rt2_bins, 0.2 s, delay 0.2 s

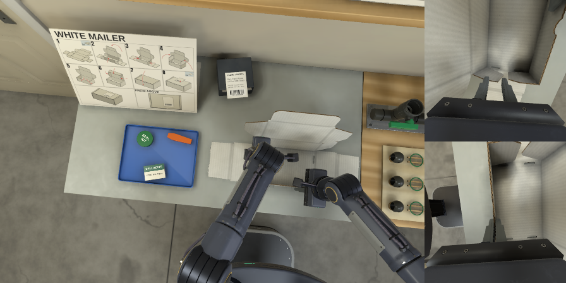R 458 -69 56, 1 24 -97, 100 -1 0, 3. L 550 85 85, 16 0 -99, -99 2 -16, 28. Base. Camera 427 214 1078, 15 1 -99, 9 -100 0

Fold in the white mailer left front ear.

0 128 128 128 128 128 128 255 125 128 122 128 129 127 190 128 128 128
